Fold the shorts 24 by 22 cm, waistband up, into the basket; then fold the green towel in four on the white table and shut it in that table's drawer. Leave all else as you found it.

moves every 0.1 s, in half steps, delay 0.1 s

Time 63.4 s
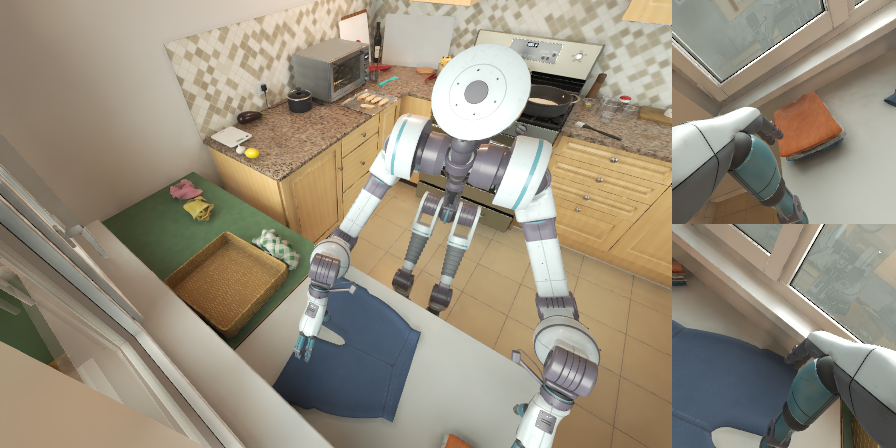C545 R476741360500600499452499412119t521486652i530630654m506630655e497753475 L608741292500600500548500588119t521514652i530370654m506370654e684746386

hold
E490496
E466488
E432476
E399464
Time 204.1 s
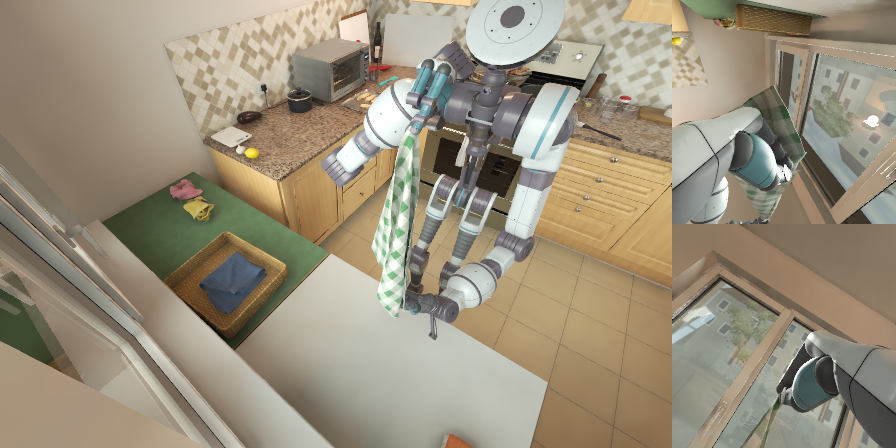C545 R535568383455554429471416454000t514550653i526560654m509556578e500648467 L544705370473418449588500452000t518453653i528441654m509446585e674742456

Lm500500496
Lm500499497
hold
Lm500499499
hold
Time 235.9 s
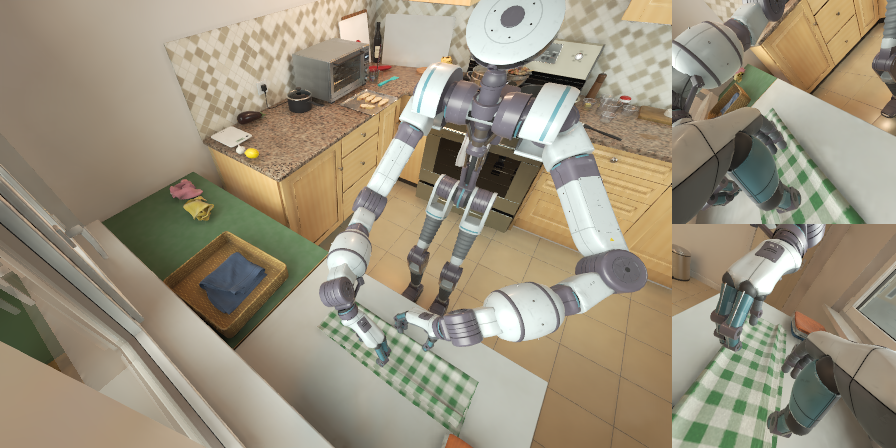C545 R522752354507600495568492427072t521512653i529604654m506604654e526705482 L558752365492599490567498426072t521488654i530396655m506395654e683679376

R545524470504484505500 L472528532511484494500
R543530471505484506500 L472534529511484494500
R534534476503486508500 L477540523511484494500
R523540484503486508500 L482544516509486495500
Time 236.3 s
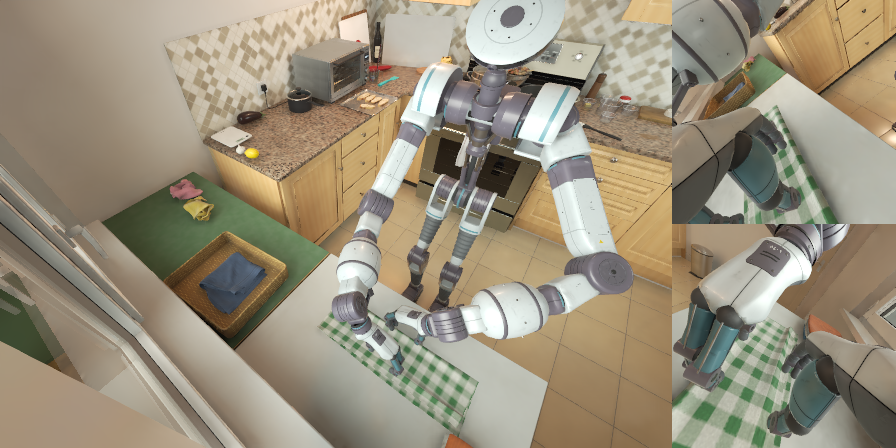C545 R531757349503600499576497435072t521512653i529604654m506604654e531701473 L552758372498600497576499435072t521488654i530396655m506395654e678683378

R512548493 L492552509506492498500
R503548498 L496554505
R501534502 L500538500
R500510500
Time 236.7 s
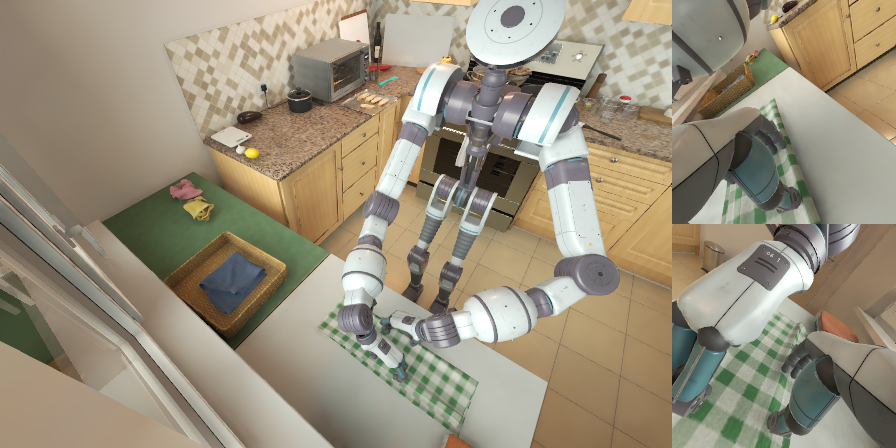C545 R534767347500600500579500439072t521512653i529604654m506604654e535698467 L551769374500600501579500439072t521488654i530396655m506395654e674688381

hold
hold
hold
L500500500
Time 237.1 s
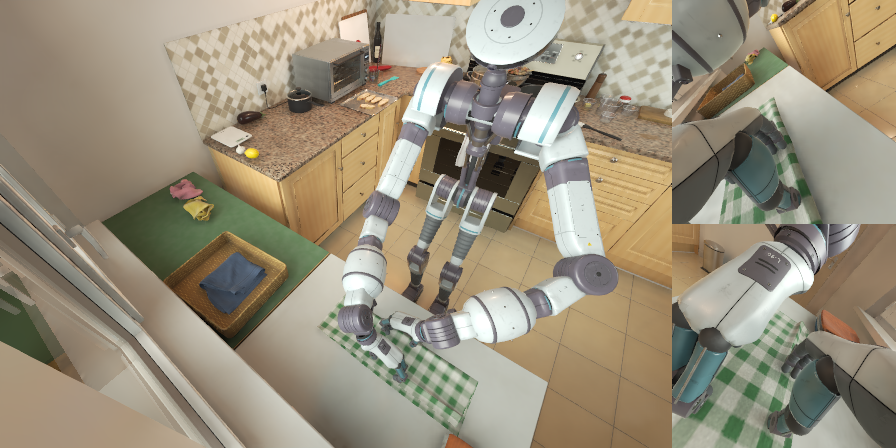C545 R534768347500600500579500439072t521512653i529604654m506604654e536699467 L551770373500600500579500439072t521488654i530396655m506395654e674689381

hold
R498504501 L500502500
R497506502 L500506500
R497508502 L500508500
R497508502 L500508500
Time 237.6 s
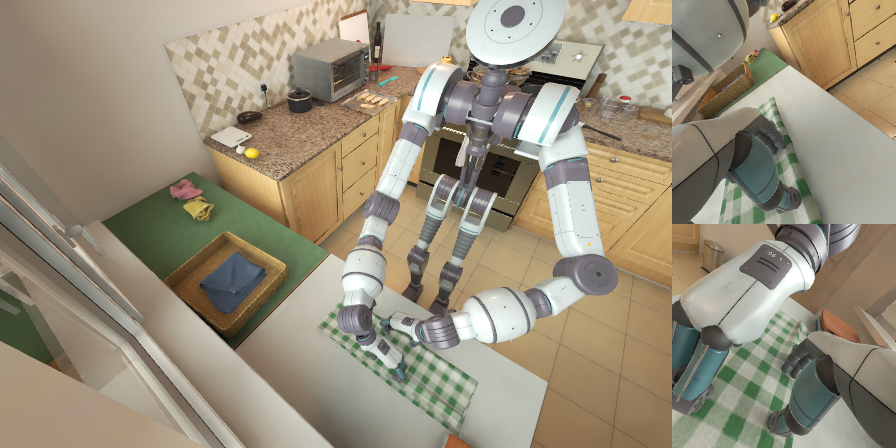C545 R533768347500600500579500439072t521512653i529604654m506604654e536699467 L551770373500600500579500439072t521488654i530396655m506395654e674689381

R497506502 L500506500
Lt500500499m500501500
hold
Rt500499500 L500506500
hold
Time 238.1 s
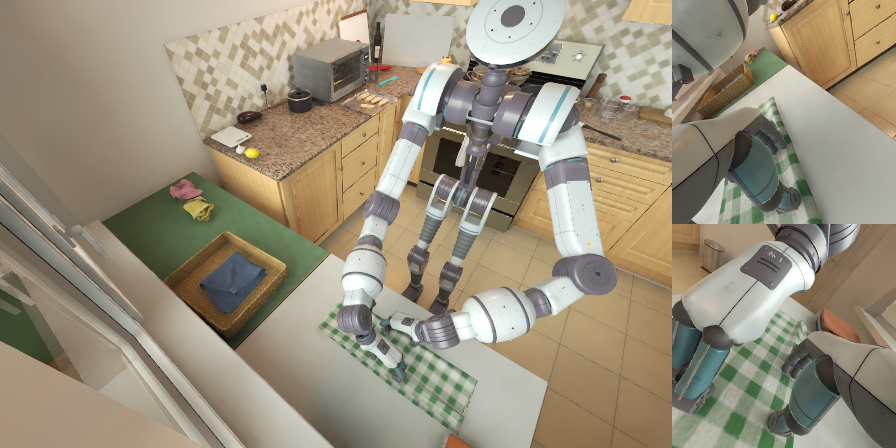C545 R533768348500600500579500439072t521512653i529604654m506604654e536699467 L551771373499600500579500439073t521489653i530396655m506396654e674689381

hold
Rt500503500i500497500m500497500 Lt500496501i500502500m500503501
R497506500t500505500i500495500m500495500 Lt500493501i500505500m500505500
Ri500495500
Rt500505500i500495500m500495500 L502508499i500505500m500505500
Ri500495500m500495500 Li500505500m500505500
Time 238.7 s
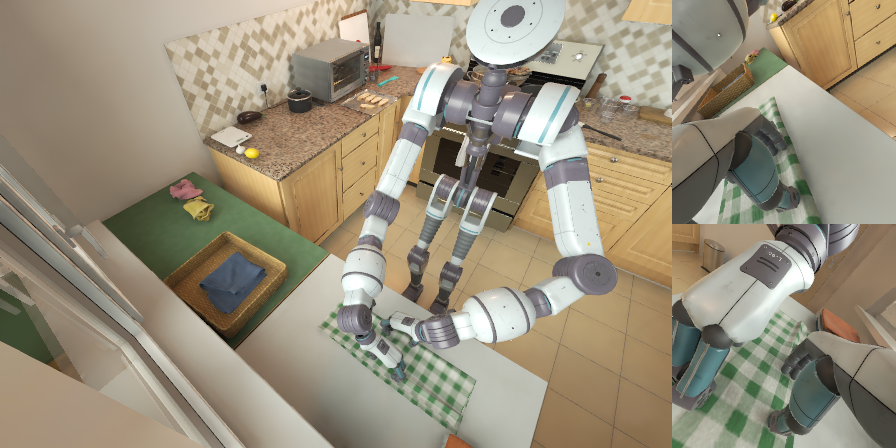C545 R533768348500600500579500439066t521514653i529601654m506601654e536699467 L551771373499600500579500439066t521486653i529400655m506399654e674689381

Rt500504500i500495500m500495500 Lt501496500i500505500m500505500
Rt500504500i500495500m500495500 Lt501496500i500505500m500505500
Rt500505500i500495500m500495500 Lt501495500i500505500m500505500
Ri500495500m500495500 Li500505500m500505500
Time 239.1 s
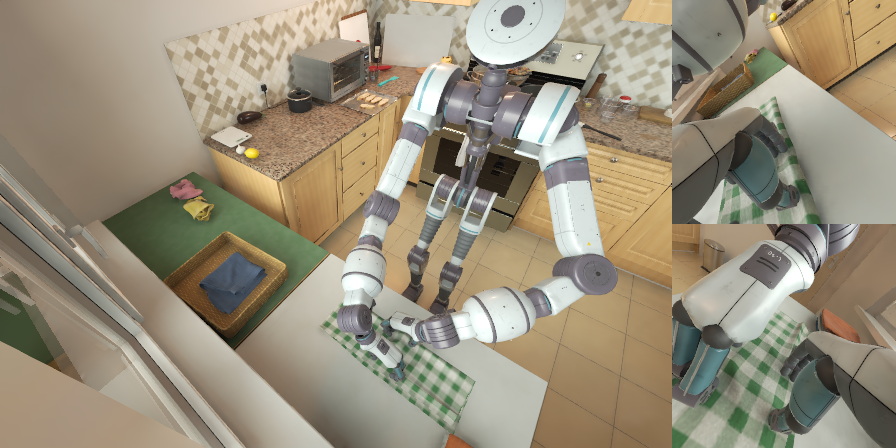C545 R533768348500600500579500439060t521516653i529596654m506596654e536699467 L551771373500600500579500439060t521484653i529404655m506404654e674689381

Rt500505500i500496500m500495500 Lt501495500i500506500m500505500
Rt500505500i500496500m500495500 Lt501495500i500506500m500505500
Rt500505500i500496500m500495500 Lt501494500i500506500m500505500
Rt500505500i500496500m500495500 Li501506500m500505500
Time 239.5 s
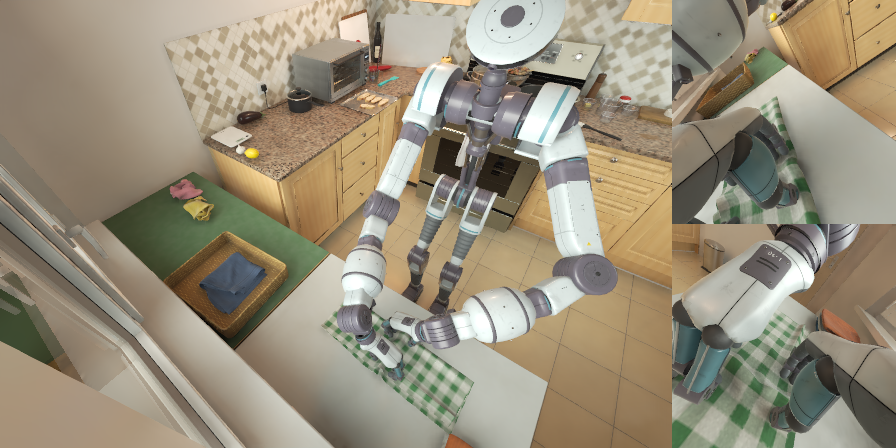C545 R533768348500600500579500439050t521520653i529591654m506589654e536699467 L551771373500600500579500439051t521481653i529411655m506410654e674689381

Rt500505500i501496500m500495500 Lt501494500i501506500m500505500
Rt500505500i501496500m500495500 Lt501494500i500506500m500505500
Rt500505500i500496500m500495500 L500508500t500494500i500506500m500505500
Rt500506500i500496500m500495500 Lt500494500i500506500m500505500
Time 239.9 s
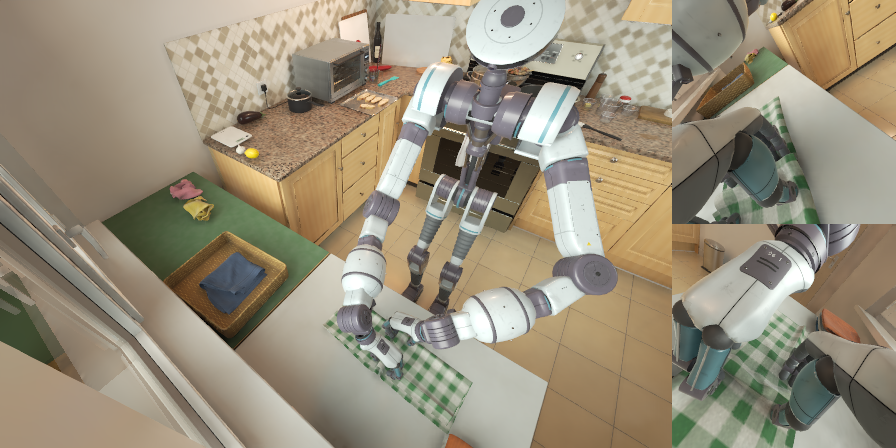C545 R533768348500600500579500439042t521523653i530587654m506584654e536699467 L551770373500600500579500439042t521478653i530417655m506415654e674689381

Rt500506500i500496500m500495500 Lt500494500i500506500m500505500
Rt500506500i500496500m500495500 Lt501493500i500506500m500505500
Rt500506500i500496500m500495500 Lt501493500i500506500m500505500
Rt500506500i500496500m500495500 Lt501493500i500507500m500505500
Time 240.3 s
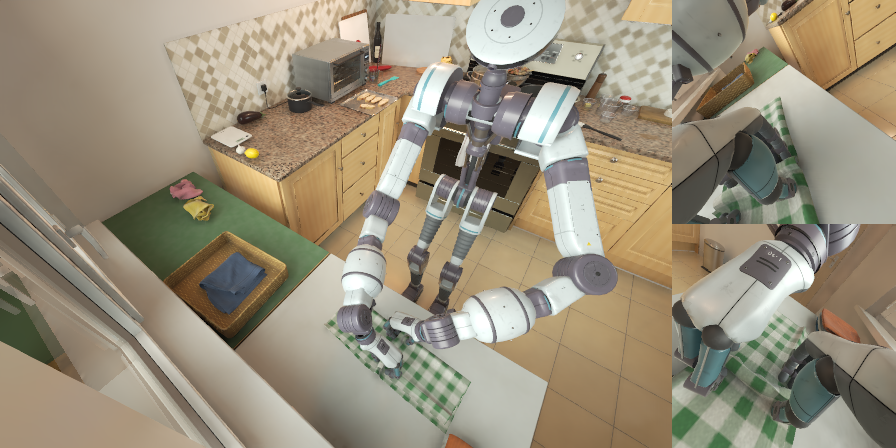C545 R533768348500600500579500439031t522528654i530582654m506578654e536699467 L551770373500600500579500439029t521472654i530425655m506422654e674689381

R500508500t500507500i500496500m500495500 Lt501492500i500507500m500505500
Rt500507500i500496500m500495500 Lt500492499i500507499m500505500
Rt500507499i500495500m500495500 Lt500492499i500508499m500505500
Rt500507499i500495500m500495500 Lt500495500i500507499m500505500
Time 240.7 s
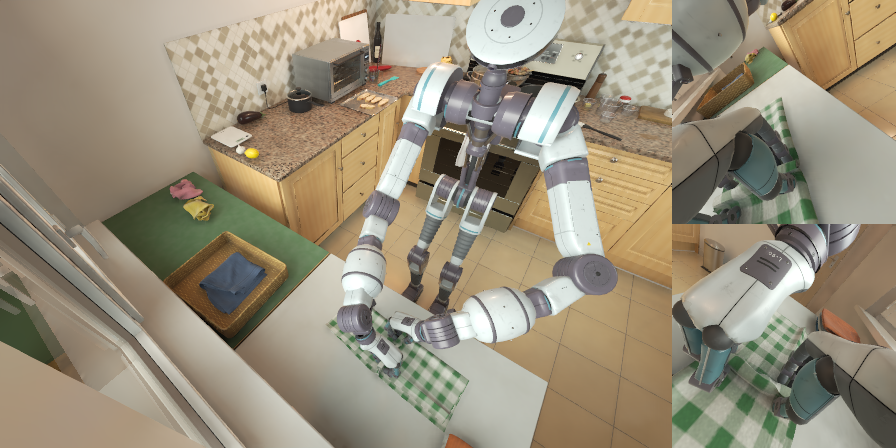C545 R533768348500600500579500439020t522534654i530577654m506572655e536699467 L551770373500600500579500439016t521466654i530432655m506428655e674689381

Rt499507500i500495500m500495500 Lt501497500m500506500
Ri500495500m500495500 Li500502499m500506500
Rt499505500i500495500m500495500 Lm500506499
Rt499507500i500495500m500494500 Lm500507499
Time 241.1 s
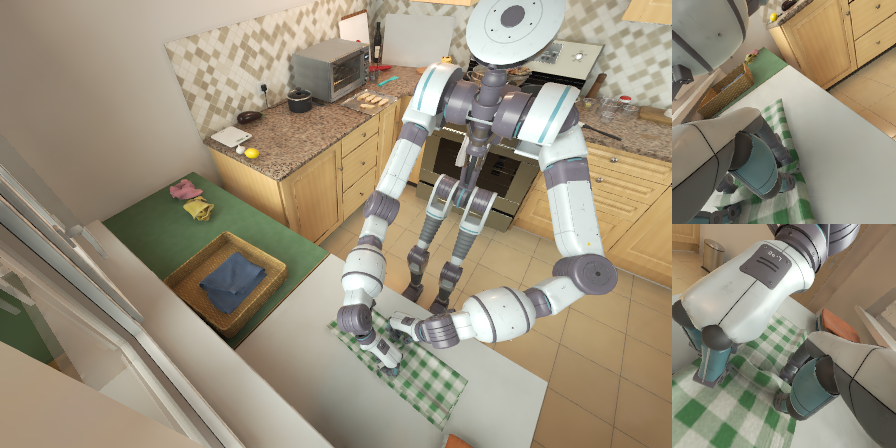C545 R533768348500600500579500439008t522540654i530571655m506566655e536699467 L550770374500600500579500439012t520466654i530435656m505433655e674689381

Rt500503499i500494499 Lt502485497i499509497m501503498
Ri500493499m500496499 Lt503475493i499516494m501506496
Ri500493499 Lt504466488i499521491m501509494
Rt500508498i500497498 Li499518492
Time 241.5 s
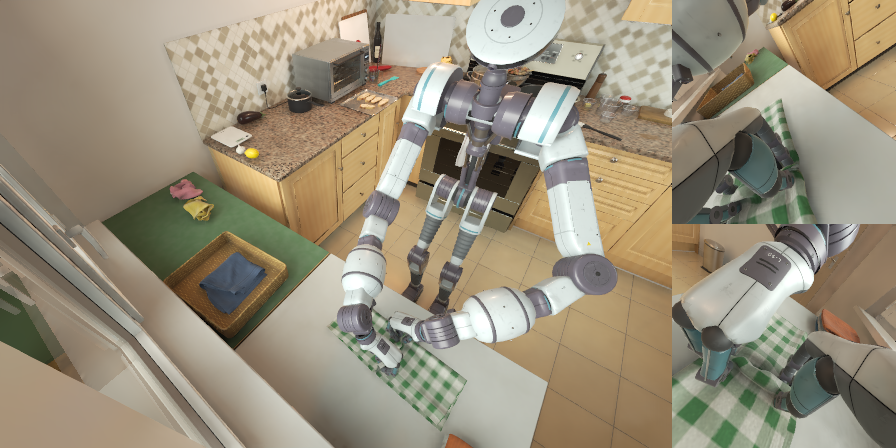C545 R533768348500600500579500439005t522540654i530568655m506563656e536699467 L551771373499600500579500439002t520460653i530439654m506436654e674689381

Rt501519495i499491496m500494497 Lm501508496
Rt502529490i499486493m501491495 Lt505472490
Rt503533488i499482492m501489494 Lt504471490i500519492m501509496
hold
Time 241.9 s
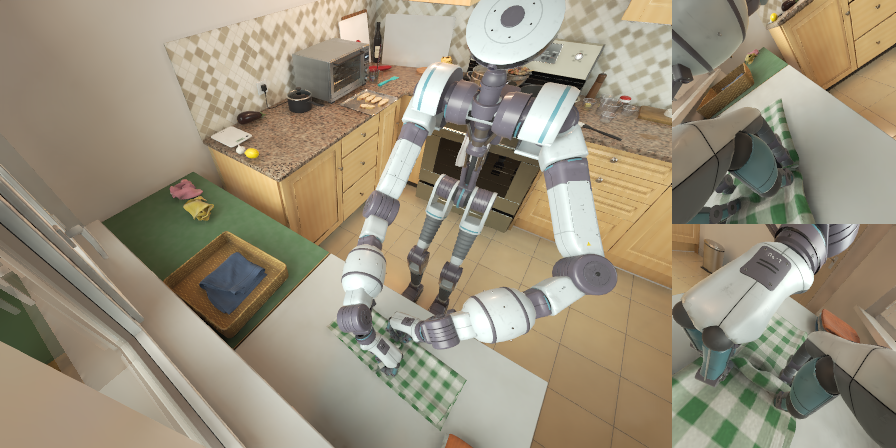C545 R533768348500600500579500439002t522542654i530566654m506562655e536699467 L550771373499600500579500439001t520459653i529439654m506437654e674689381

hold
Lt505469489i501518492m500510496
hold
hold
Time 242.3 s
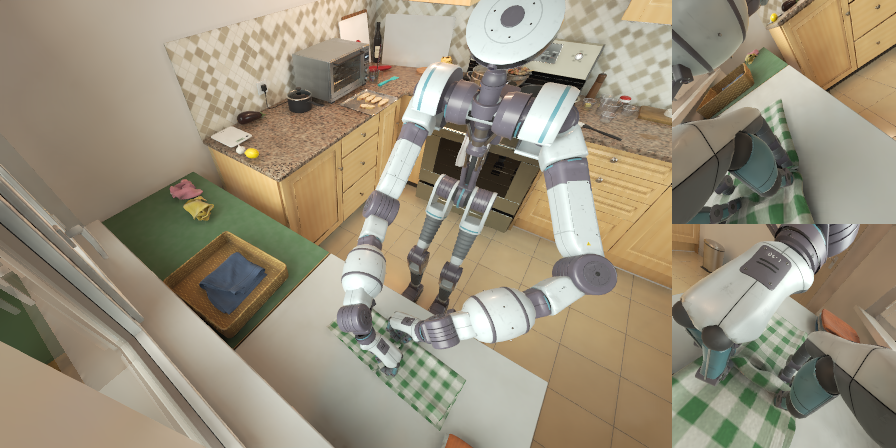C545 R533768348500600500579500439001t522542654i531565654m505563655e536699467 L550770374499600500579500439001t519460653i527440654m506438654e674689381

Lt505468489
hold
hold
hold
hold
Lm502510495
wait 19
R500502500 L502500499
R500492500 L502492499
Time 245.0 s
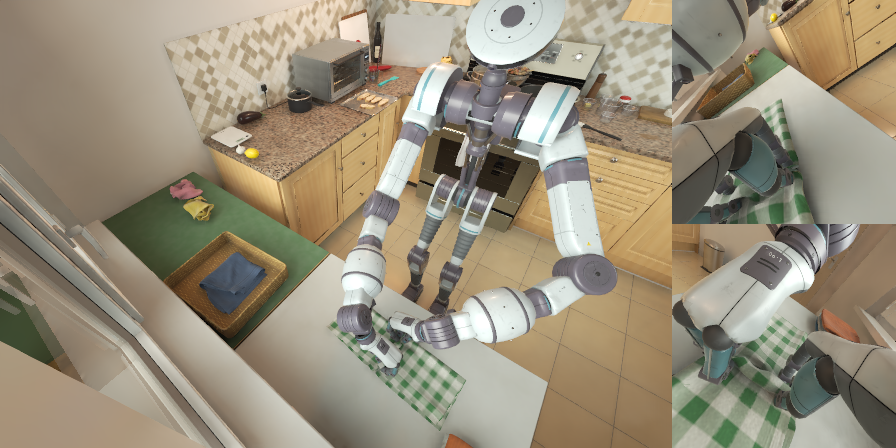C545 R533768348500600500579500439001t522542654i531565654m505563655e536699467 L550770373499600500579500439000t520460654i528440654m505438654e674689381

R499484498 L500484500
R500476500 L500474500
R501472502498500497500 L501470502498500497500t505468488
R502470503496500495500 L502470503498500494500
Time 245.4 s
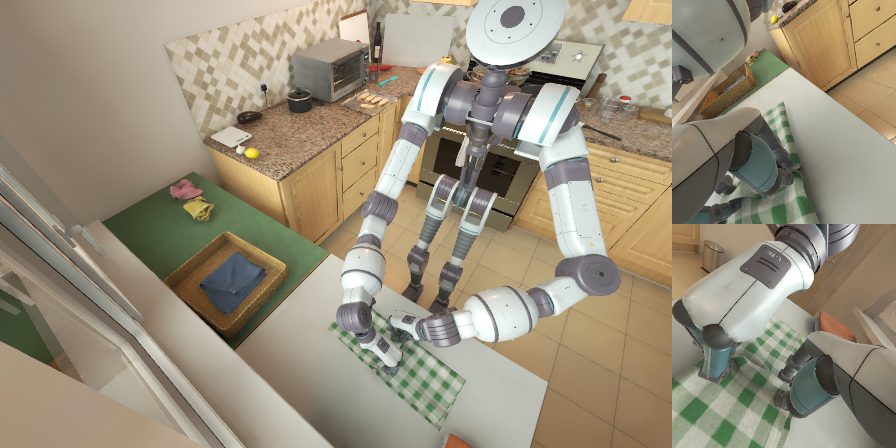C545 R533764347500600499579500439001t522542654i531565654m505563656e535699468 L551766373500600500579500439000t520460654i528440654m505438655e675688380

R504466502495500494500 L505466504497500492500
R507462502497498492500 L508462504495500494500
R508456504498498494500 L510456503496500495500
R511452504496500495500 L511452504498500494500
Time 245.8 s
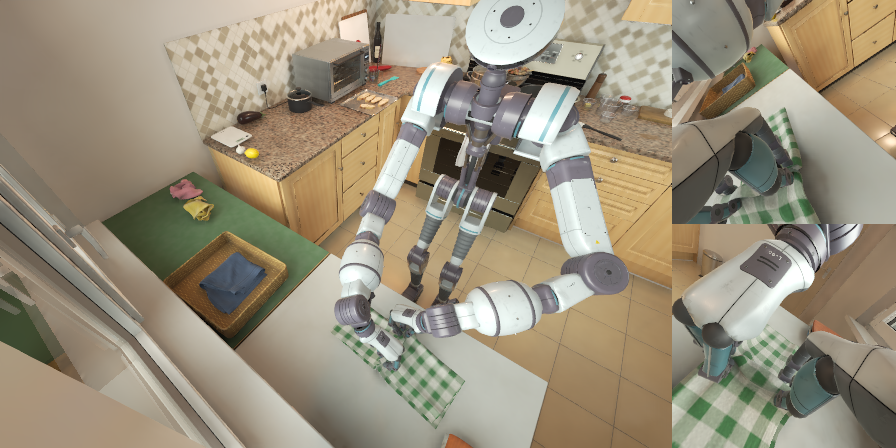C545 R534757348504600497579495439001t522543654i531565654m505563656e533700471 L552759374504600497579495439000t520460654i528440654m505438654e676683378

R512450506495500494500 L512448506498500494500
R512450506495500494500 L512450506496500495500
R507468502 L508468504
L504490502500500497500
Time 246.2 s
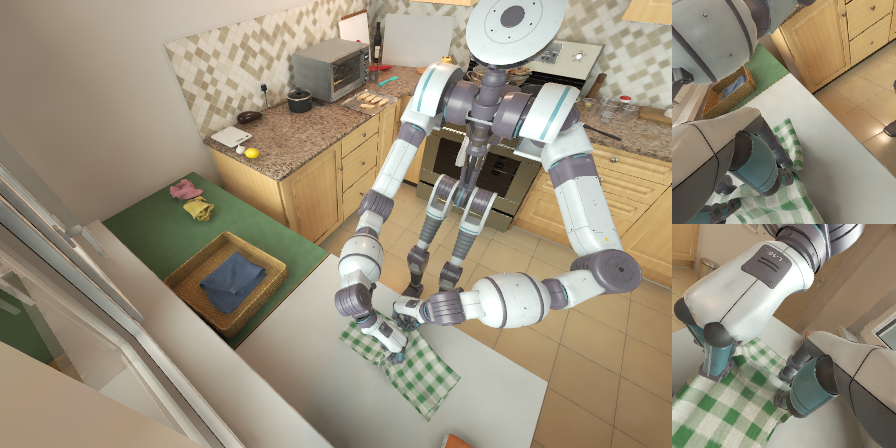C545 R536745349507599493579490440001t522543654i531565654m505563656e531702474 L554748374507600494579491439000t520460654i528440654m505438655e678678375

R500504500
hold
hold
hold
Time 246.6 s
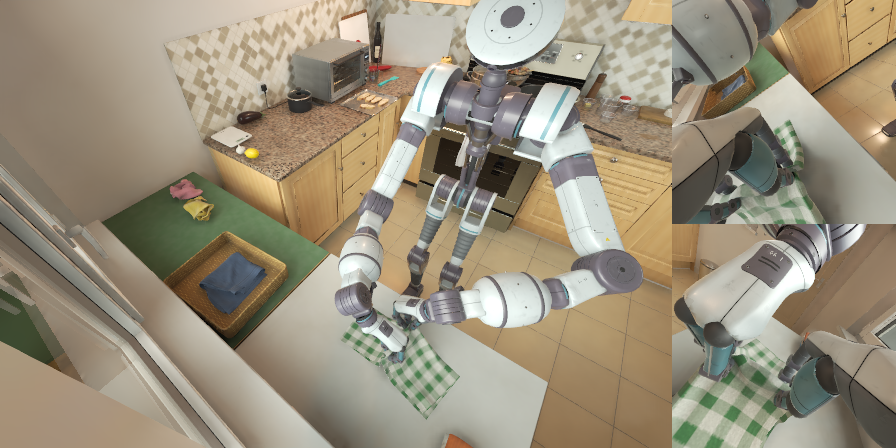C545 R536744349508599493579489440001t522543654i531565654m505563656e531702474 L555746374508599494579490439000t520460654i528440654m505438655e678677374

R508472501499500496500 L508472501498500497500
R517442499497500492500 L517444502496500495500
R519426498495500494500 L521428501495500494500
R520436502495500494500 L522434503497500492500
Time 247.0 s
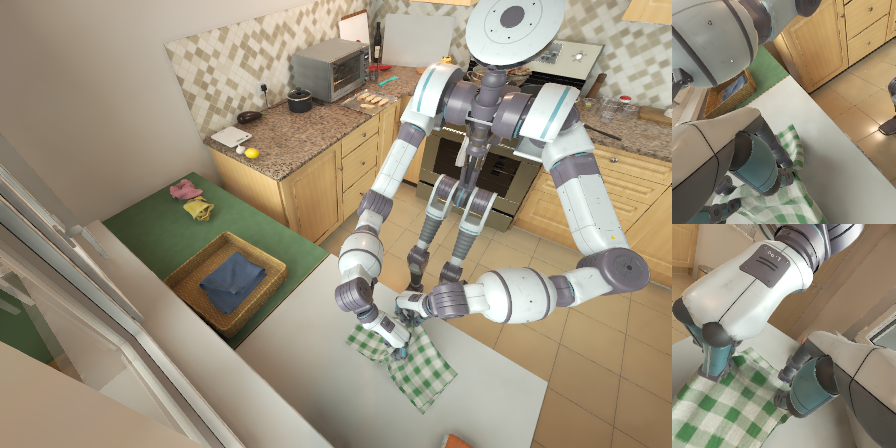C545 R539736348511599491579486440001t522543654i531565654m505564656e531702474 L557738374510599492579487440000t520460654i528440654m505438655e680674373

R520440502495500494500 L520438502497500492500e511462484
R519440498495500494500 L520440500495500494500
R519442498495500494500 L521442501495500491500
R520446500495500494500 L521446501495500491500
